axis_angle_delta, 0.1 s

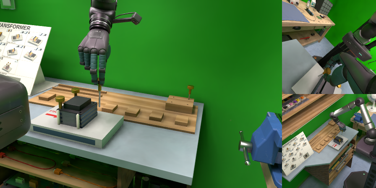R 448 -42 171, -6 -1 -100, -95 -29 6, 17, tips 16 30 124, 24 62 125, 6 62 125, -10 43 56, -22 42 51. Base. Camera -103 -341 361, 89 29 -34, 33 -94 6

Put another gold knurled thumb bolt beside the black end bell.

position: 0.9 0.9 0.1; gripper: 0.2; thumb: 0.3 2.1 -0.7; index: -0.2 -1.1 -0.4; middle: 0.0 -1.0 -0.4; ring: 0.0 0.0 -0.1; little: 0.0 0.0 0.0
base: 0.0 0.0 0.0
